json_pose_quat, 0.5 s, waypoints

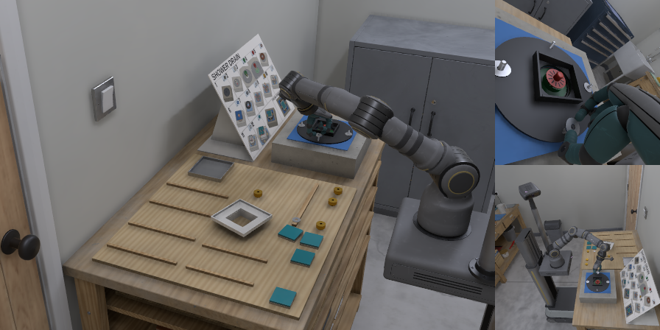R 454 -204 93, 0 0 -100, -72 -70 0, 9, tips 15 24 90, 15 53 92, 5 38 54. Base. Camera 91 1423 947, 30 -81 -50, -94 -35 2
{"arm": {"position": [0.454, -0.204, 0.093], "rotation": [0.001, 0.921, -0.390, 0.000], "gripper": 0.009, "thumb": [0.015, 0.024, 0.090], "index": [0.015, 0.053, 0.092], "middle": [0.005, 0.038, 0.054]}, "base": [0.000, 0.000, 0.000]}

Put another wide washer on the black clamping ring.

{"arm": {"position": [0.454, -0.204, 0.081], "rotation": [0.002, 0.921, -0.390, 0.000], "gripper": 0.000, "thumb": [0.015, 0.026, 0.089], "index": [0.015, 0.049, 0.090]}, "base": [0.001, 0.000, 0.000]}
